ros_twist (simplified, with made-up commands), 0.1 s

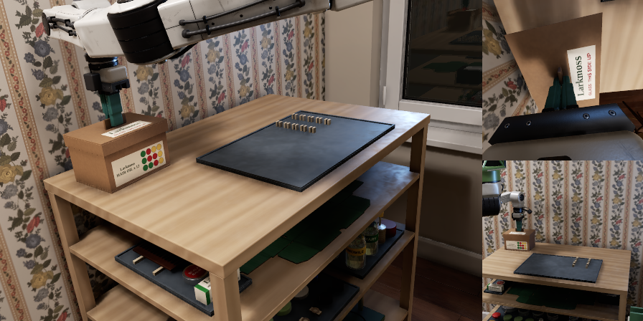R 934 126 135, 1 0 -100, -100 -8 -1, 5. Base. Camera 50 644 412, 64 -67 -38, -74 -66 -8

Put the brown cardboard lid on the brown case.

twist: {linear: {x: 0.000, y: 0.000, z: -0.025}, angular: {x: 0.00, y: 0.00, z: 0.00}}
gripper: {position: 0.020}
cmd_vel: {linear: {x: 0.000, y: 0.000}, angular: {z: 0.00}}
